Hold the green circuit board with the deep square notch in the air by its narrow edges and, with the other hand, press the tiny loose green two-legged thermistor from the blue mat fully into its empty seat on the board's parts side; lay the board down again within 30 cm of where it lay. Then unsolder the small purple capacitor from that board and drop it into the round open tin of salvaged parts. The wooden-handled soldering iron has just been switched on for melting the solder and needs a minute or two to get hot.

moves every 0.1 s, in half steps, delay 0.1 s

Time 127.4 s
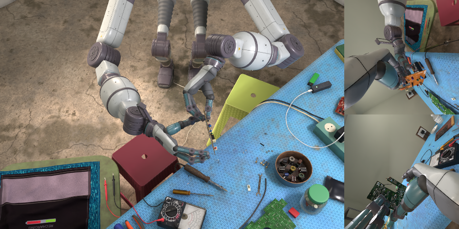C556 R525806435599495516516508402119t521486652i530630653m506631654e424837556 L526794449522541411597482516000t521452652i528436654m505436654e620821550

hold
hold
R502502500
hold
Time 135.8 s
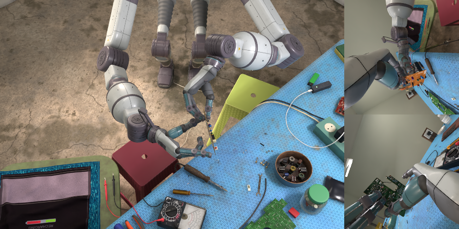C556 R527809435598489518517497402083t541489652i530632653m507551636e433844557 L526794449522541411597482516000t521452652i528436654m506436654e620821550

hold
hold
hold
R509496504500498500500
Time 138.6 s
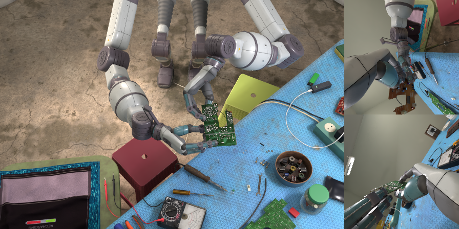C556 R532806438597489520520496402008t534549653i536604658m507551636e434843556 L526794449522541411597482516000t521446651i530436655m506438654e620821550

R496500499t501505498i500490500 Li499521490m500510495
R494502499t501499500i500491499 Lt504476489i499520490m500509495
R492502499t501494502i500490499 Lm501508495
Rt500490504i500490499
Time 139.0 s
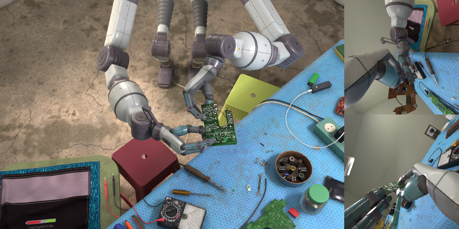C556 R530807437597489520520496402000t534552651i537594659m507551635e433843556 L526794449522541411597483516000t520446651i530437654m505438654e620821550

Rt500487504i500490499
Rt500488503i499491499
Rt501495501i499491498 Li499521491m501510495
R500500500t503504499i499491498
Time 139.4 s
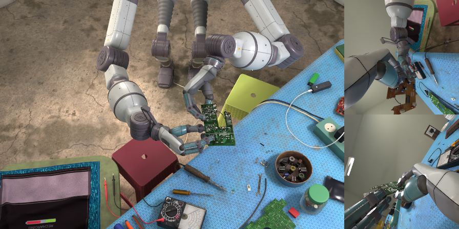C556 R530807437597489520520496402009t533538656i537583658m507551635e433843556 L526794449522541411597482516000t521446651i530436654m506437654e620821550

Rt503507498i499491498
Rt503507498i499491498 Li500522490
Rt504511497i499491498
Rt502515495i498490497
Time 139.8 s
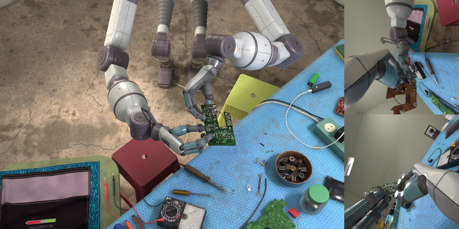C556 R530807437597489520520496402003t535541655i537576656m507551635e433843556 L526794449522541412597483516000t520446651i529436655m505437654e620821550

R502500500t502519494i497489496
Rt502520493i497488496 Li500520490m501509494
Rt502520494
hold
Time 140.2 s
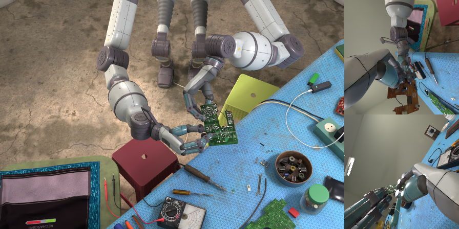C556 R530806438597489520519496402000t535547653i538575655m507551635e433843557 L526794449522541412597483517000t521446651i529436655m505437654e620821550

hold
Rt512488500i502508500
Rt511486500i499508500
Rt511488499i498508500
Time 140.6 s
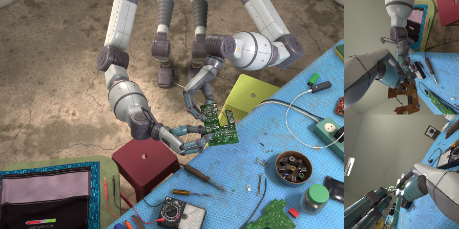C556 R530807437597489520519496402000t538544653i540579655m507551635e433843557 L526794449522541412597483517000t520446651i529436655m504437654e620821550

Rt508490498i497508499 Lm502509495
Rt505497499i498509500 Li500522490m502511495
Rt500504500i501511500
Rt496508501i506515501
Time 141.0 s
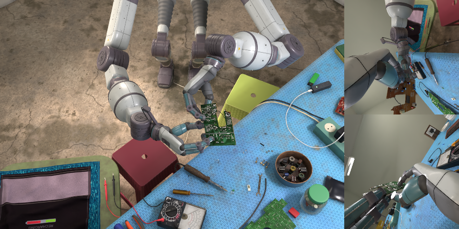C556 R530807437597489520520496402017t546534653i537592655m507551635e433843556 L526794449522541411597483516000t520446651i530436654m505438654e620821550

Rt491512501i510515500
Rt490512501i506504501 Li499520491m502508495
Rt497505500i500495500
Rt502500499i497491500 Li499521490m501510494
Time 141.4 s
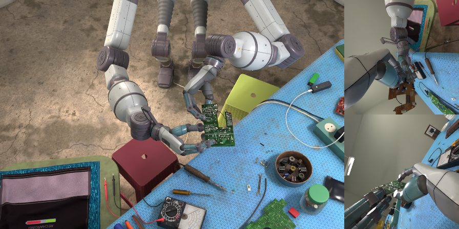C556 R530807437597489520520496402010t537546654i544601656m507551635e433843556 L526794449522541411597482516000t520446651i529436655m506437654e620821550

Rt507495499 Li500522490
Rt509492498i499497500
R498502500t507491499 Li499520490m502508495
R494504501t501497500i499500500
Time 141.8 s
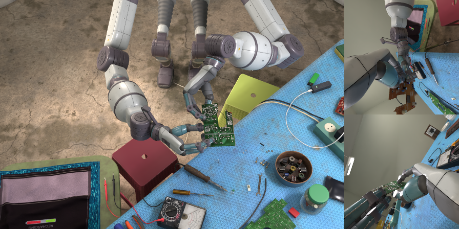C556 R530807437597489520520496402013t545540652i542595656m507551635e433843556 L526794449522541411597482516000t520446651i529436655m504438654e620821550

R489508502t495503501
R485510503t490509502 Li501523491m501511495
R479514504t494506501
R473516503t498502500i495502499 Li501523490
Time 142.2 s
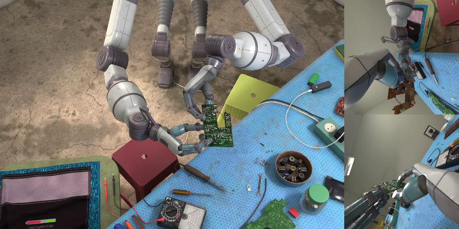C556 R528808438597489520520496402011t539542654i541596656m507551635e432845558 L526794449522541411597483516000t520446651i529436655m505437654e620821550

R459518503498498502500 Lt504480492i499516492m502507496
R445514500493496507500t500499500i495503499 Lt504482493i499514493m502505496
R435496490483494513500t499499500i494502500e475470490 Lt505476490i499518491m501507495
R438476483476492518500i494501500e481444472 Lt504475489i497522490m501512494
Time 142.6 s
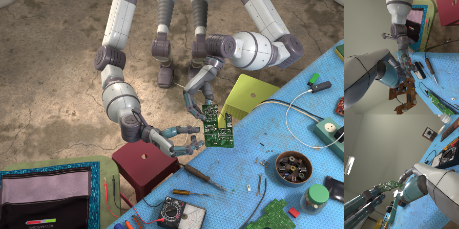C556 R518812438597493522522494403012t538543654i536598655m507551635e428843558 L526794449522541411597482516000t521446651i531436655m506437654e620821550

R458468482474490522500
R486476485473490524500
R518486491473490524500 L504508501498502500500
R540492495473490524500 L509516504498506500500
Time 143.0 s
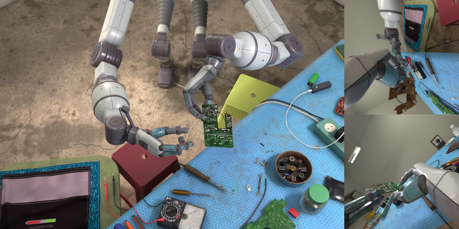C556 R511807435595513528530479407012t537542654i530599655m507551635e429831551 L526794449522541411597483516000t521446651i531437655m506437655e621822550

R551494497473488524500 L517524507500510502500
R549494497473490524500 L521528508499512504500
R549496499473490524500 L528542511497518504500
R547498498473490524500 L536554515497522504500
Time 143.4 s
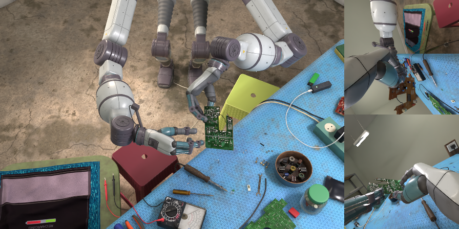C556 R521807434589535531542467415012t537542654i530599655m507551635e436822546 L529799451515540410598484509000t521446651i531437655m507437655e628826556

R552502503471490523500 L544564518497524504500
R552508507471490523500 L545568518497526504500
R551512511473490524500 L544568518497528504500
R549516511474490522500e516480493 L542564516497526504500
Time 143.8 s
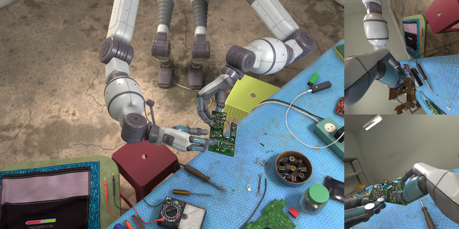C556 R531809435579555528555459427012t537542654i530599655m507551635e443816543 L537812454497538407599486492000t521446651i531437655m507437655e642830570

R547516512476490520500 L534554512497522504500
R543514512478492518500 L527542509497518504500
R535512510483494515500 L519530507500512502500
R525510507486496512500 L515524507500508500500
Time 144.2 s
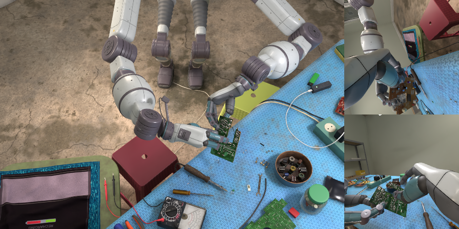C556 R540813438568570522565456438012t537542654i530599655m507551635e446813541 L543823457483536408597489478000t521446651i531437655m507437655e650831578

R512504502 L509516504500508500500
L508512503
R500500500 L504506501500502500500
hold
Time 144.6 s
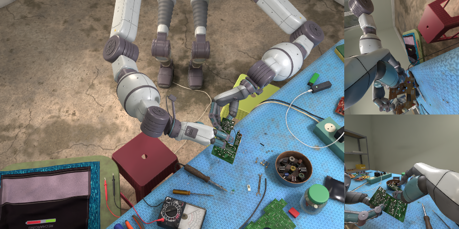C556 R542814438565573520568456441012t537542654i530599655m507551635e446813541 L545826458479536409596489474000t521446651i531437655m507437655e651831580

hold
hold
Rt484483500i492492500m501498469
Rt484481500i491496500m501503458
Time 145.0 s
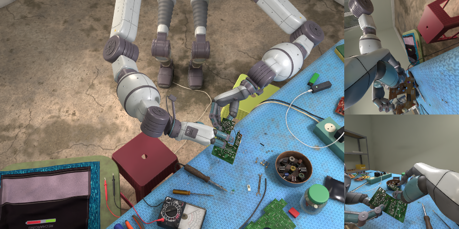C556 R543814438565573520568456441013t537542654i530599655m507550634e446813541 L545826458479536409596489473000t521446651i531437655m507437655e651831580

Rt488483500i495501500
Rt496484499i498508499
Rt499486499i499510499
Rt499486500i499510500
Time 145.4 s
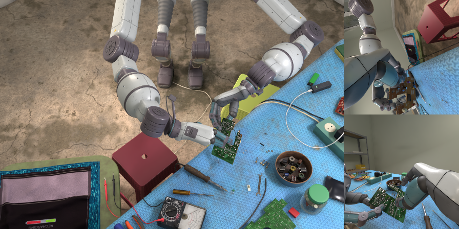C556 R543814438565573520568456441038t522519654i522600655m508554594e446813541 L545826458479536409596489473000t521446651i531437655m507437655e651831580

Rt500488500i500511500 Lt504476488
Rt500488500i500511500 Li498521490
Rt500489500i500510500 Lt503477488i498520491
Rt500490500i500510500 Li499521490
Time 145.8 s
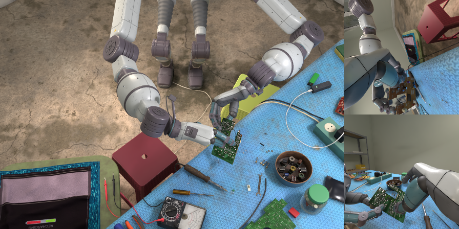C556 R543814438565573520568456441061t521503654i521614655m508554593e446813541 L545826458479536409596489473000t520447651i528436655m507437655e651831580

Ri500509500
Rt501492499i501507499 Lt505474489
Rt500491498i500507498 Li502521490
Lt505474489
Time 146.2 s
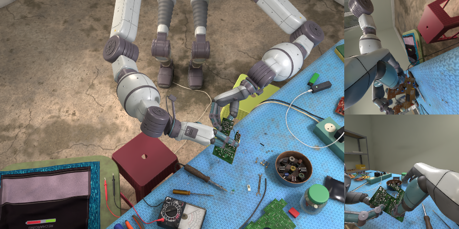C556 R543814438565573520568456441078t522492653i522625654m508554593e446813541 L545826458479536409596489473000t520447651i528437655m506438655e651831580

Li501522490
Ri500501500
hold
hold
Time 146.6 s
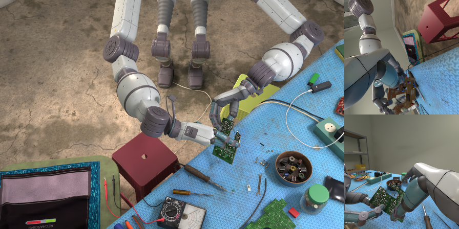C556 R543814438565573520568456441085t521486652i521630653m508554593e446813541 L545826458479536409596489473000t520447651i530437655m507437655e651831580

hold
hold
R500502500
R500508500500502498500
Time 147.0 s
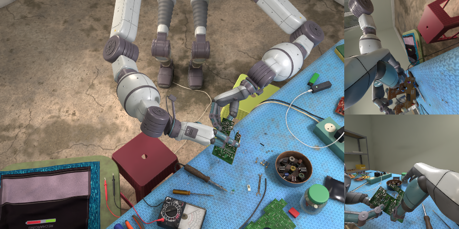C556 R543815438565573520568456441085t521486652i521630653m508554593e446813541 L545826458479536409596489473000t520447651i530437655m507437655e651831580

R502516500501504496500
R502522500501504494500
R502522500501506494500
R500520500501506494500
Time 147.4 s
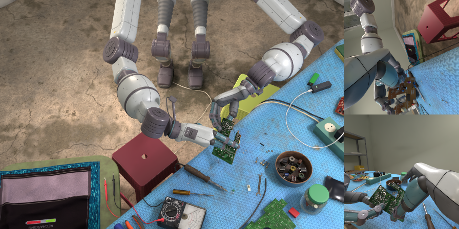C556 R543818438568571518565454439085t521486652i521630653m508554593e445818543 L545826458479536409596489473000t520447651i530437655m507437655e651831580

R502520500501506494500
R502520498501504494500
R502518500501504496500
R502514500501504496500
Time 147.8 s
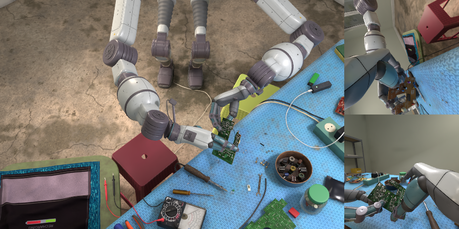C556 R544822438571568516560452436085t521486652i521630653m508554593e444823545 L545826458479536409596489473000t520447651i530437655m507437655e651831580

R502510500501504496500
R502508500
R502510500500502498500
R500508500
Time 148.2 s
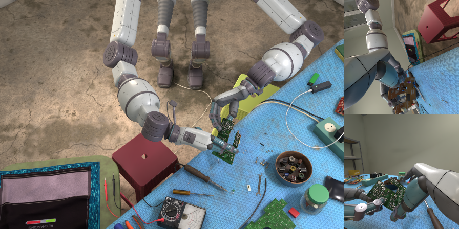C556 R544824438573567515558451435085t521486652i521630653m508554593e444826546 L545826458479536409596489473000t520447651i530437655m507437655e651831580

R500506500500502498500
hold
hold
hold
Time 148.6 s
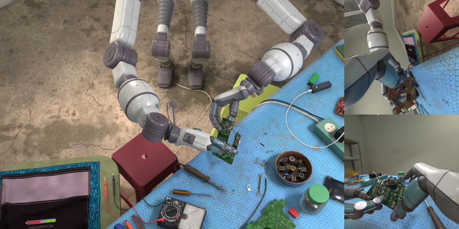C556 R544825438574566514557451434085t521486652i521630653m508554593e444827546 L545826458479536409596489473000t520447651i530437655m507437655e651831580

hold
hold
hold
hold
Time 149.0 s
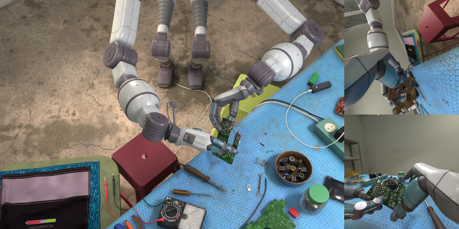C556 R544825438574566514557451434085t521486652i521630653m508554593e444827546 L545826458479536409596489473000t520447651i530437655m507437655e651831580

hold
hold
hold
hold
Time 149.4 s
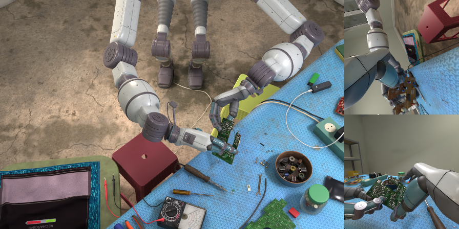C556 R544825438574566514557451434085t521486652i521630653m508554593e444827546 L545826458479536409596489473000t520447651i530437655m507437655e651831580

hold
hold
hold
hold
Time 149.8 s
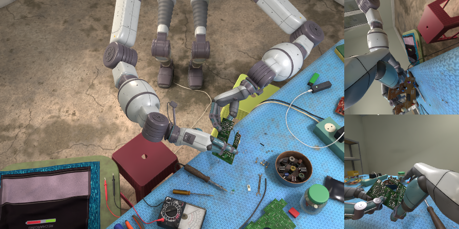C556 R544825438574566514557451434085t521486652i521630653m508554593e444827546 L545826458479536409596489473000t520447651i530437655m507437655e651831580

hold
hold
hold
hold
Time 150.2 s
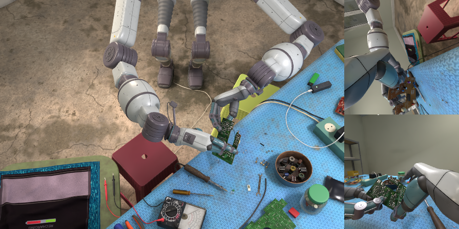C556 R544825438574566514557451434085t521486652i521630653m508554593e444827546 L545826458479536409596489473000t520447651i530437655m507437655e651831580

hold
hold
hold
hold
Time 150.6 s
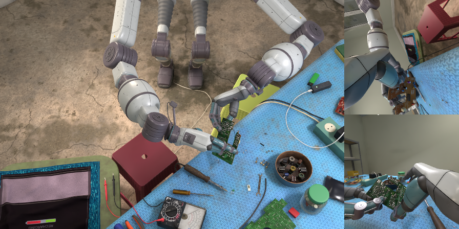C556 R544825438574566514557451434085t521486652i521630653m508554593e444827546 L545826458479536409596489473000t520447651i530437655m507437655e651831580

R506506503502500500500t500503501i500497501
R513512504504500501500
R515514505
R513512504502500502500
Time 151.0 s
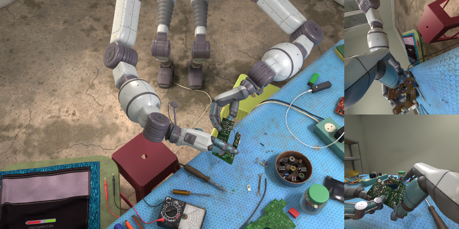C556 R546827439574566515557452433081t521489652i522627654m508554593e445828546 L545826458479536409596489473000t520447651i530437655m507437655e651831580

R509510504502500502500
R508508503e498496500
R506508503502500500500e498496500
R504506501
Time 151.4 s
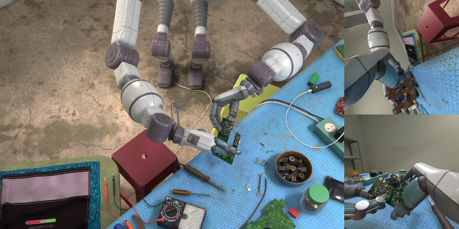C556 R548829439573567516557453433081t521489653i522627654m508554593e445827546 L545826458479536409596489473000t520447651i530437655m507437655e651831580

R504504501
hold
hold
hold
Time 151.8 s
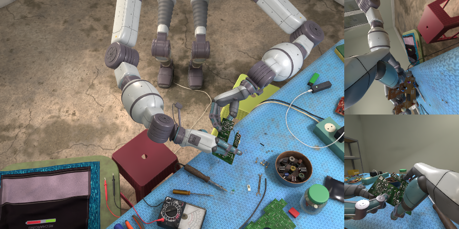C556 R549829439573566516557454433081t521489653i522627654m508554593e445828546 L545826458479536409596489473000t520447651i530437655m507437655e651831580

R496496499t500499500 L502498500498502500500
R492490499500502500500t500497499i500503499 L502496500
R486484498500506500500 L504494501500506500500
R484478497500506500500 L504490503500508500500
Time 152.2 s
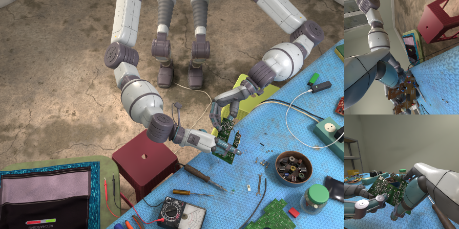C556 R547827439573567515556454431084t521487652i521629653m508554593e443827547 L546826458477535409595488471000t520447651i530437655m507437655e651831580

R483476495 L508486501500512500500
R483474493502498502500 L510484502500514500500
R482478489502494502500 L510482500500514500500
R484480489502488502500 L508482501500514500500
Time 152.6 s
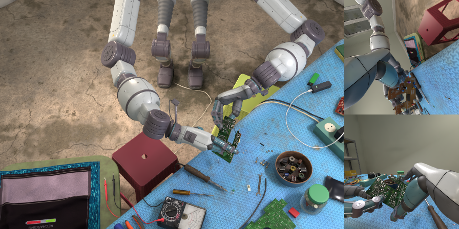C556 R544823438573567515557455431085t521486652i521630653m508554593e443824545 L547823458470535411592488464000t520447651i530437655m507437655e651830580

R486486489502484502500 L506486499500512500500
R488486490502484502500 L504492501500508502500e501494496
R491494492502490502500 L502496500
hold
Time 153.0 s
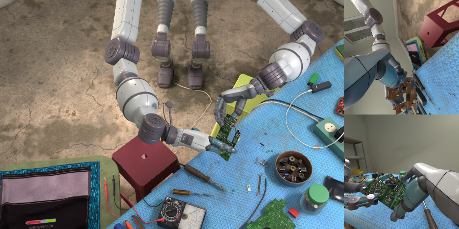C556 R540820436570568524564456437085t521486652i521630653m508554593e449815542 L548820458463535414590489457000t520447651i530437655m507437655e651829579

R500498500 L500498500
hold
R500500500
hold
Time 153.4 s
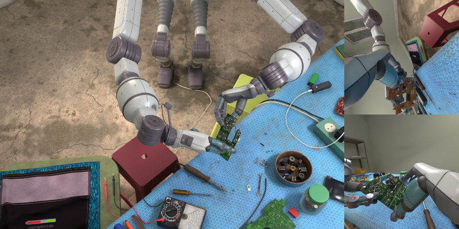C556 R540820436569568524565457437085t521486652i521630653m508554593e449815542 L548820458463535414590489457000t520447651i530437655m507437655e651829579

Rt500495499i501506498m500503507
Rt498486494i504513493m498520530
Rt501477486i506524484m497562546
Rt503476482i507523481m498592530
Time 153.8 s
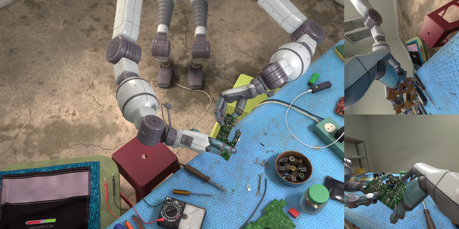C556 R540820436569568524564457437105t520476648i524638649m507564615e449815542 L548820458463535414590489457000t520447651i530437655m507437655e651829579

Rt502484487i504514488m500582506
Rt498492491i502508492
Ri501504496m500518493 Lt504476488i499521490
Rt499499497 Li499520491
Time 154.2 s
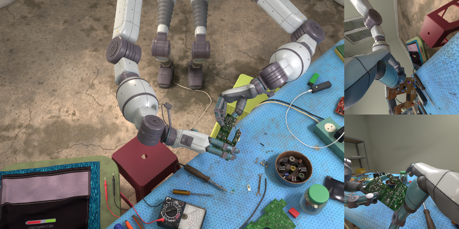C556 R540820436569568524564457437119t521456631i529659631m506658633e449815542 L548820458463535414590489457000t520447651i529437655m507437655e651829579

R504502501t501502501i500497503m500499502 Li500521490
R514510502t501506504i500493507m500493506
R526520505t500509509i500490509m500490509
R532524504t500511510i500489510m500489510 Lt505474489
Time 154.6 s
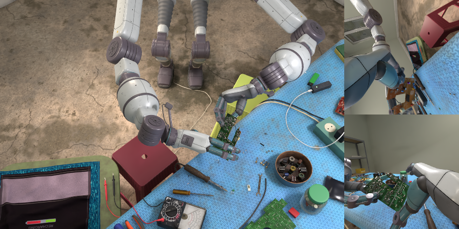C556 R543822436569568524564457437119t521461635i530653637m506653638e450816542 L548820458463535414590489457000t519448651i526437654m507438655e651829579

R534524504t500511509i500489509m500489509
R531522506t500510506i500489508m500489508 Lt506473489i503522490
R526520505t500507504i500494504m500494504
R520516504i500496502m500496502
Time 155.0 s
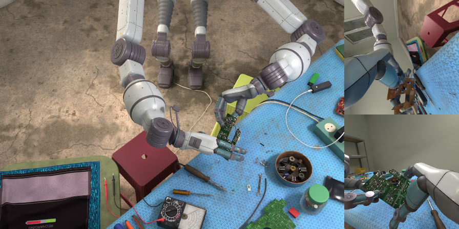C556 R549826437569568524565457437119t521473644i530641647m506641648e454818542 L548820458463535414590489457000t520447651i528437655m506438655e651829579

R518514503t500503502i500498501
R514510502t500501501i500499500m500499500
R512508500t500500499i500494502m500497501
R508506499t500495497i500500501m500500501
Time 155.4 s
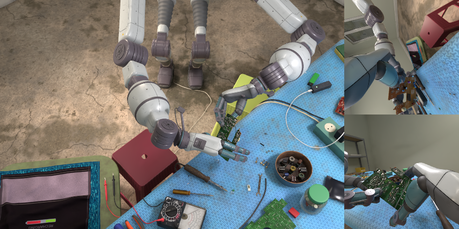C556 R552829438569568524565457437119t521477646i529638648m506639649e456819542 L548820458463535414590489457000t520446651i530437655m507437655e651829579

R506504501t500501500i500503499m500501500
Rt500510504i500498500m500499500
R500500500t500501501i501500500m500501500
Rt500499500m500500501
